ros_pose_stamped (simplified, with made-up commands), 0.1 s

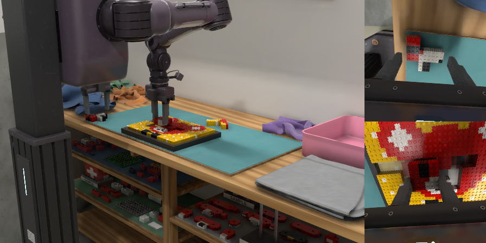R 374 52 65, -1 0 -100, -1 -100 0, 46. L 315 374 55, 0 0 -100, 100 2 0, 82. Base. Camera -691 -1253 538, 64 72 -28, 74 -67 -2
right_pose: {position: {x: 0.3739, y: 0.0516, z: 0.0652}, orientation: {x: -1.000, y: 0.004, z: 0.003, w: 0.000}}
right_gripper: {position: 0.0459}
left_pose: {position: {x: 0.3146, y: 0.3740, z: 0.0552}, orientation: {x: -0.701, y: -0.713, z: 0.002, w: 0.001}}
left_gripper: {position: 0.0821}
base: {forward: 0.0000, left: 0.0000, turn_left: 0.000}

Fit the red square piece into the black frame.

right_pose: {position: {x: 0.3744, y: 0.0513, z: 0.0656}, orientation: {x: -1.000, y: 0.004, z: 0.002, w: 0.000}}
right_gripper: {position: 0.0362}
left_pose: {position: {x: 0.3145, y: 0.3737, z: 0.0552}, orientation: {x: -0.702, y: -0.712, z: 0.002, w: 0.001}}
